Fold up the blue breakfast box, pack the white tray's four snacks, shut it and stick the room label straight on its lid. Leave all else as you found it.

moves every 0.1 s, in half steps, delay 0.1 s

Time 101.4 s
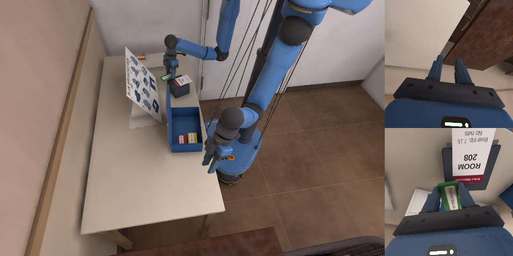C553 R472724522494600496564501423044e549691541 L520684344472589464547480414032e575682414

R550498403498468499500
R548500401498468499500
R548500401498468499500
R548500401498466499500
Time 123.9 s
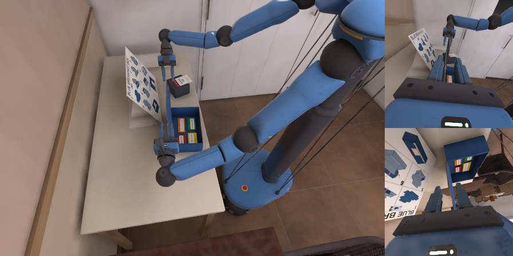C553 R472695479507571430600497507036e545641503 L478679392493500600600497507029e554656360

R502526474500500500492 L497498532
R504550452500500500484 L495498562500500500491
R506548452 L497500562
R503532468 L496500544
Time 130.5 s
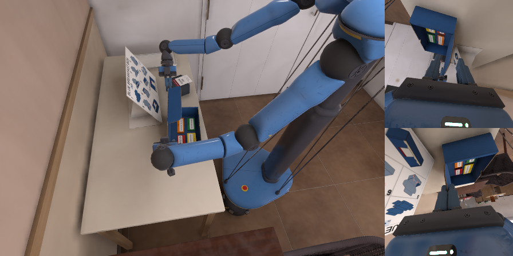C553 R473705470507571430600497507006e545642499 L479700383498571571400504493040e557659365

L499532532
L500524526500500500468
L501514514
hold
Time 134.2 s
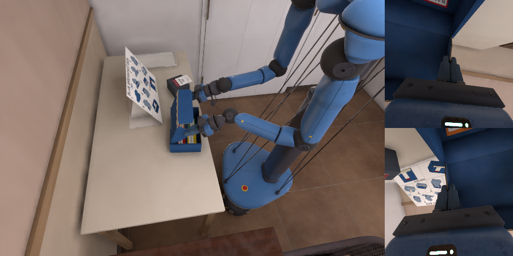C553 R494710459410544499500498400006e619675489 L498710402411544489514502401006e620674373

R512516501498500522500 L512518501500500520500
R510516499499500518500 L510516501499500516500
R510514499499500514500 L508514501499500516500
R508514501499500512500 L508514503499500514500
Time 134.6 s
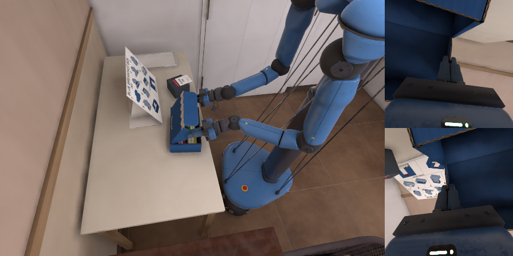C553 R496713459404528499500497400006e623675491 L500713402405529489513503401006e623674371

R506514500499500512500 L508514501499500512500
R506514500499500512500 L506512500499500512500
R506514500499500514500 L506512500499498514500
R506514500499500514500 L506512500499498516500
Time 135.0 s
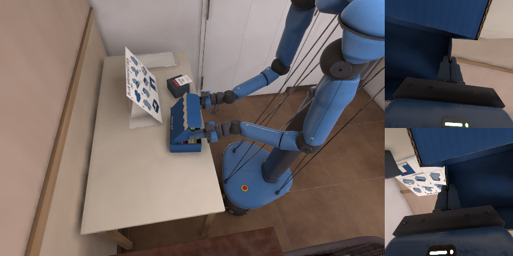C553 R498716459402518499501496400006e623675491 L502716402402519489512504401006e622674370

R506516500499500516500 L506514500499500518500
R506518500499500518500 L506516500499500516500
R504512498 L504510502499500510500
R500504500500500502500
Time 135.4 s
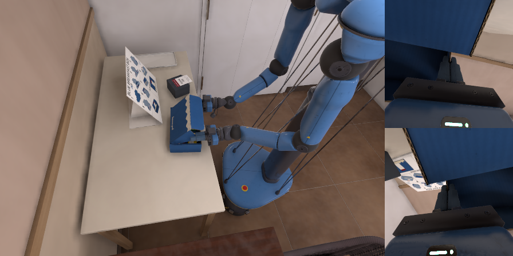C553 R500719459400505498501496400006e621675490 L504719403401506488512504401006e619674371

R500502500
hold
R500500500
hold
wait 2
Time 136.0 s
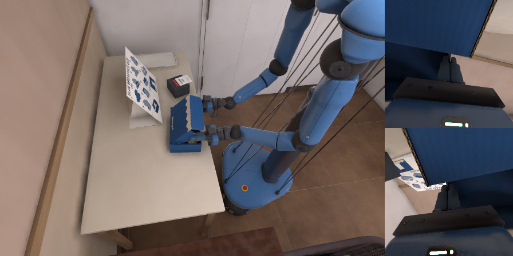C553 R500719459400505498501496400006e621675490 L504719403401505488512505401006e619674372

R500500500500500500518
hold
hold
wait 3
R502498502
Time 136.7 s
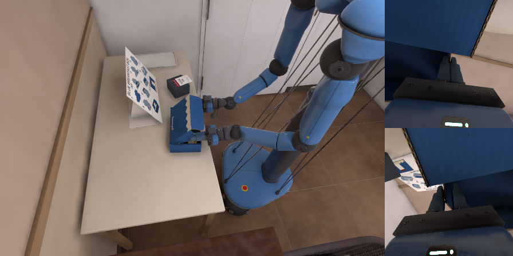C553 R500719459400506498502496400024e621675490 L504719403401506488512505401006e619674372

R524498502500502500500
R554496502500504500500
R559488509496508496500
R547478516491512491500
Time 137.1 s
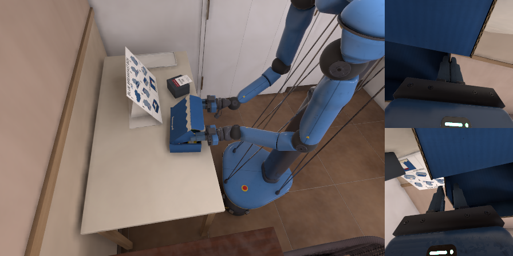C553 R507719460400506500499495400024e625675493 L504719403401505488512505401006e619674372

R526480526485518491500
R509486537478524494500
R499486538476526498500
R497486536476528498500
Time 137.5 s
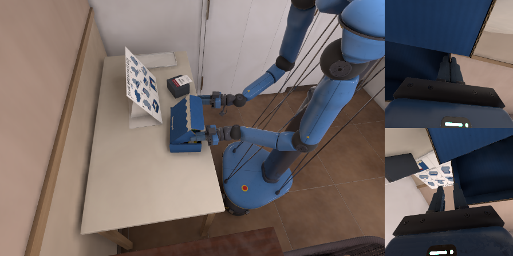C553 R512715466402513514484482403024e631674497 L504719403401505488512505401006e619674372

R498482528474526498500
R498478520472524500500
R497472512472524500500
R496470506470522500540
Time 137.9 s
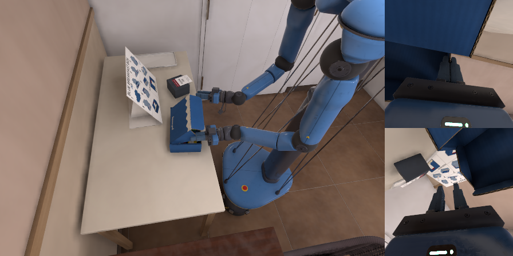C553 R512710472406518530466464413024e630674497 L504719403401505488512505401006e619674372

R494468500470520500540
R492466495470520500540
R493464491468518497540
R495464490466516497540
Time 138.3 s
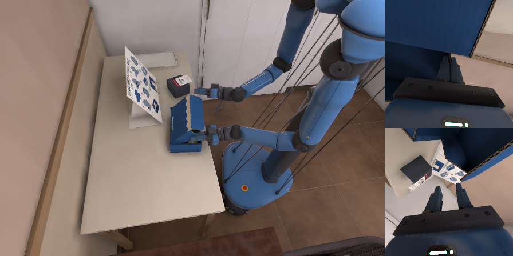C553 R511702471412529539452443433050e626675495 L504719403401505488512505401006e619674372

R495464488466516495527
R493466487468516495500
R493468485468514493500
R494472481467512491500
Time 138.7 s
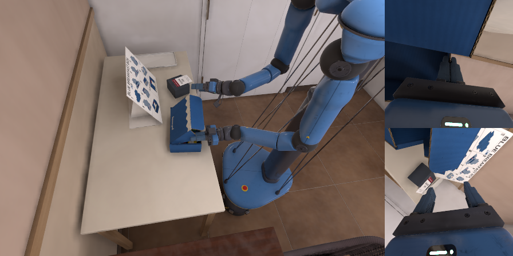C553 R510695468418540540444432452076e623675493 L504719403401505488512505401006e619674372

R492476477467510489500
R490482473469510487500
R491490467469508483500
R491496463470506479500
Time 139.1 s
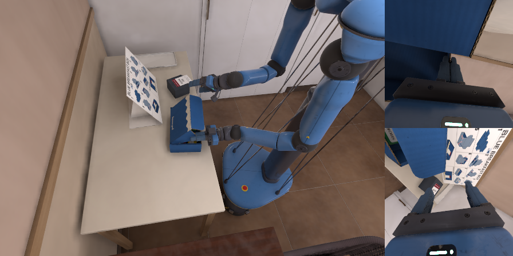C553 R508691463425557534435429475077e617676488 L504719403401505488512505401006e619674372

R489502457472504478500
R490508453474504476500
R490512451476502472500
R490514451478498470500
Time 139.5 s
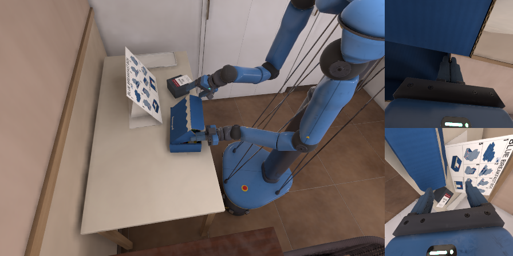C553 R506692453438575523422438492077e607675482 L504719403401505488512505401006e619674372

R492514451481496468500
R494512453481496468500
R494512453483496466500
R494512455487494467500
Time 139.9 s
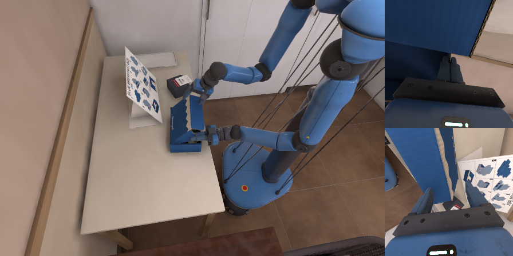C553 R504695442457590509410457497077e595672475 L504719403401505488512505401006e619674372

R495510457489494467500
R497510460489494465500
R496524474493496467500
R497542492498498472493
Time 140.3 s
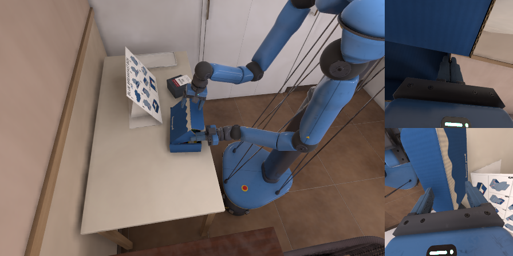C553 R503698433482598500402482496077e582667469 L504719403401505488512505401006e619674372

R498544500500500472500
R498534502500500474500
R498520502501500484500
R500508500500500494500
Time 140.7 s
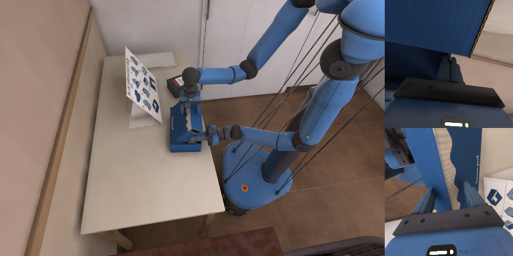C553 R503706433502600500400502495070e573663467 L504719403401505488512504401006e619674372

R500502500
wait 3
L500500500500500500516
hold
hold
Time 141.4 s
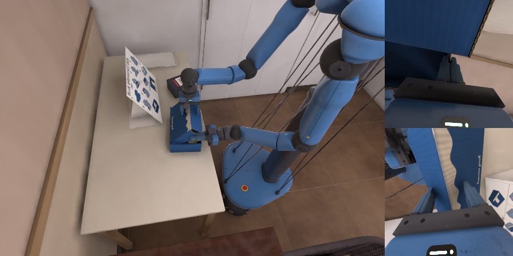C553 R503706433504600500400504495070e572662467 L504719403401505488512505401006e619674372

hold
hold
hold
L510498503
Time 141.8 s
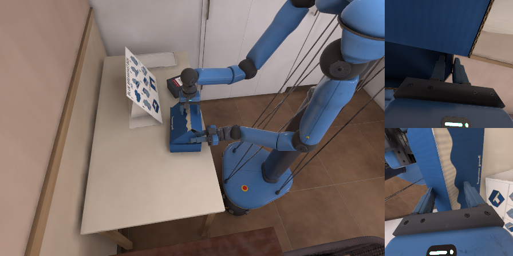C553 R503706433504600500400504495070e572662467 L504719403401506488512505401022e619674372

L536496507500502500500
L552494506500502496500
L548490500499500482500
L533490495500498470478
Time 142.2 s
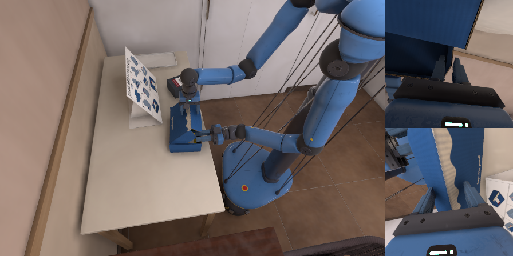C553 R503706433504600500400504496070e572662467 L513718403401512489512504401022e624673365

L517498489501498466500
L505506486501500464500
L501510486503502464500
L501510486507506468500
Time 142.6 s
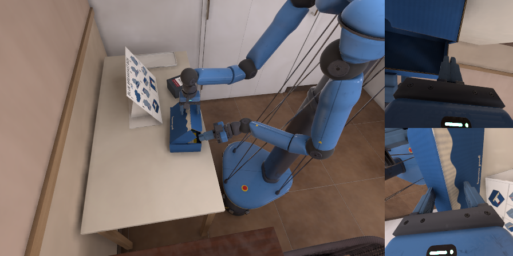C553 R503706433503600500400503495070e572662467 L515718401407534488513502401000e629671362

L501506486508508473500
L503504486510510477500
L503504488512512481500
L501504490511512485500
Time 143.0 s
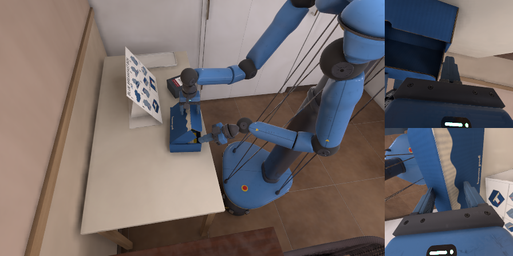C553 R503706433503600500400503495070e572662467 L515720398415553497507507400000e635670365

L501504490513512491500
L501502490512512497500
L499502490512512501500
L495502490514510501500
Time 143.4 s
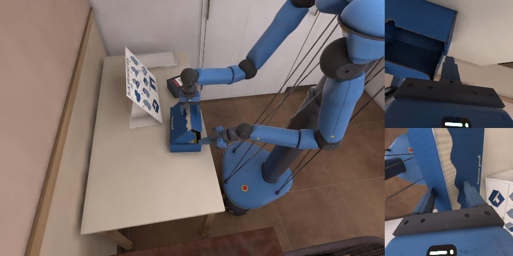C553 R503706433504600500400504495070e572662467 L515720396418557510499516401000e639669371

L489504491514508497500
L484506499515510491500
L479514508516512481500
L475518514516512471500
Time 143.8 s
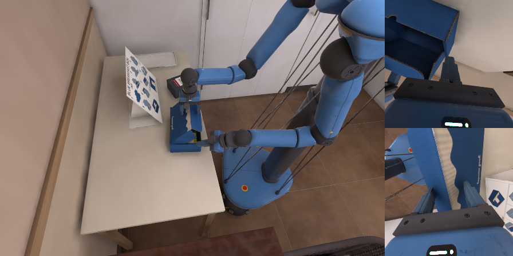C553 R503706433503600500400503495070e572662467 L513722394422558522493527404000e638670378

L472520518515512467500
L477518516510510473500
L485520509505506484500
L494522505
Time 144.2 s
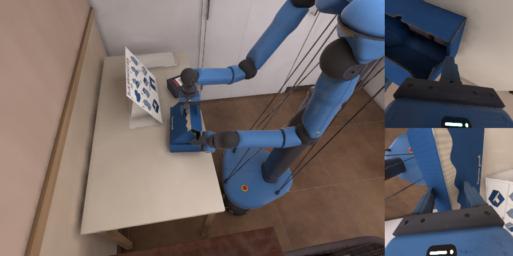C553 R503706433504600500400504495070e572662467 L507726398437570534492538408000e624674380

L496524506
L496520504
L498520502
L498522502
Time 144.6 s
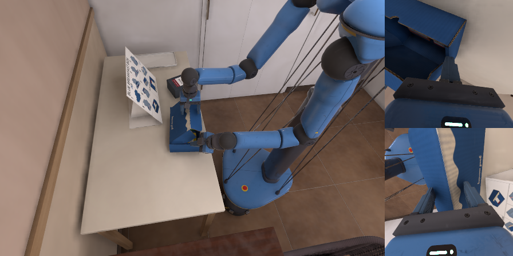C553 R504706433503600500400503495070e572662467 L506728398437570535492538408000e621674380

hold
hold
hold
R494512503500500502493 L496520504
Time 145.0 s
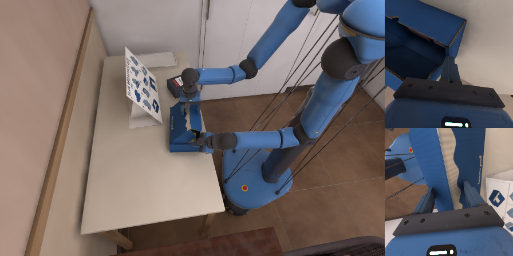C553 R503706433503600500400503495070e572662467 L506728398437569535492539408000e621674380

R492522505500498504487 L494522503
R494524503499498510500
R496520502501500516500 L494520502498502498500
R498516502500500520500
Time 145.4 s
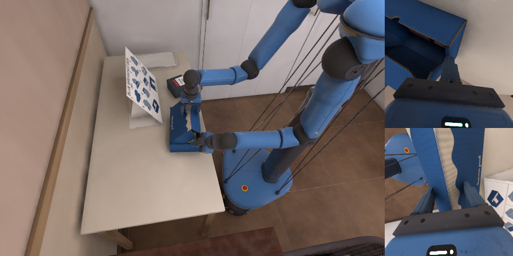C553 R503709433497600500400497495064e574663468 L506728398438570535491539408000e621674380

R500518500498500520492
R502524500498500524500
R504528500500500528500
R504532500500500530497
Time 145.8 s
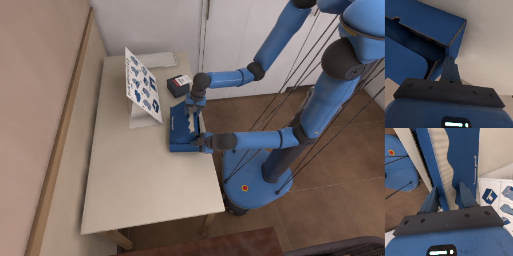C553 R504713434479598499402479495050e583668471 L506728398438570536490539408000e621674380

R506534500498500528500
R508536501498498526500
R506534500498500524503
R504534500500500520500
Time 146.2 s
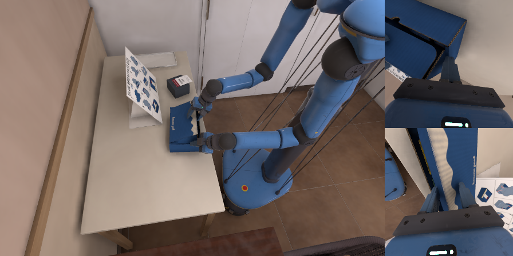C553 R506719434459591498409459495048e596673476 L506728399438570536490539408000e621674380

R504532500501500514514
R510526501500500502500
R516520501501500490527
R516518501502500478500
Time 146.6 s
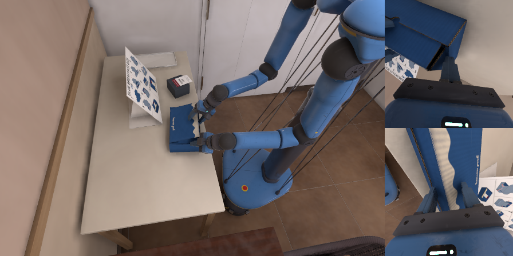C553 R509724434452588498412452496066e603674479 L506728399438570536490539408000e621674380

R516518499500500470515
R518520501501500468500
R516520501502500470506
R514522501502500474500
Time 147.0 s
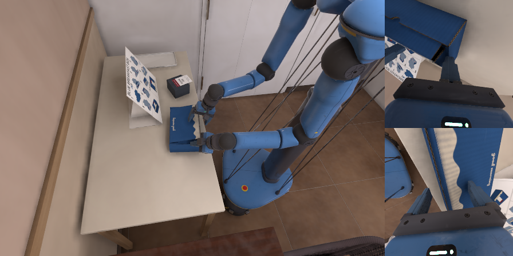C553 R514727434471596499405471495094e599674477 L506728399438570536490539408000e621674380

R508524501500500478500
R504524500501500484500
R500522500501500488500
R498516500
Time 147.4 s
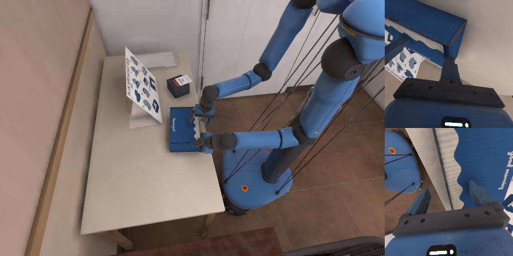C553 R516731434484599500401484495094e594672475 L506728399438570536490539408000e621674380

hold
hold
R495468508498498496460 L495486484496498498540
R496434522496494498460 L497454462496498498540
